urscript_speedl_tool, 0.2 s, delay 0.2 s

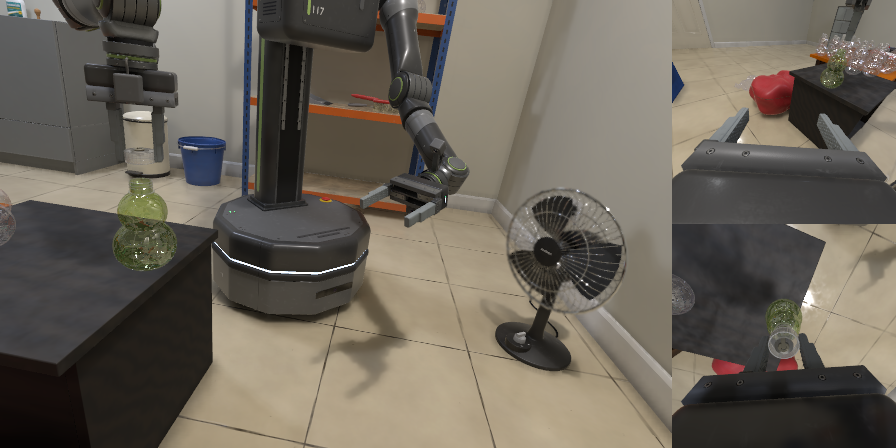R -289 134 565, 0 100 0, 96 0 27, 41. L 120 213 651, -71 24 -66, -68 0 74, 100. Camera 326, 4 36 93, 99 -11 0

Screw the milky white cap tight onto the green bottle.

speedl(in_tool([0.000, 0.000, 0.000, 0.00, 0.00, 0.00]), a=5) # right
rq_move(182) # right
speedl(in_tool([0.006, 0.005, -0.008, 0.00, 0.00, 0.00]), a=5) # left
rq_move(24) # left
